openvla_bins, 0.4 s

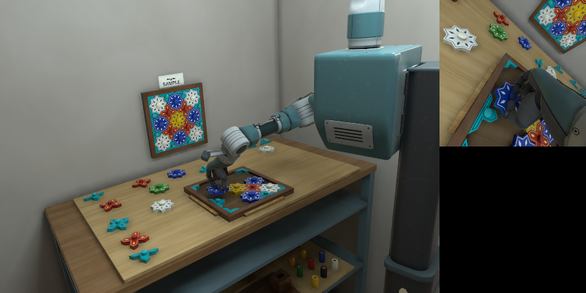R -7 148 1175, 8 94 32, -56 -22 80, 8, tips 18 31 106, 19 63 108, 6 45 63, -10 43 56, -22 42 51. Base. Camera 580, -8 -94 -33

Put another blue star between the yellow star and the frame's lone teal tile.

128 138 130 133 133 128 0 128 128 128 128 128 128 128 128 128 128 128 128 128 128 128 128 128 128
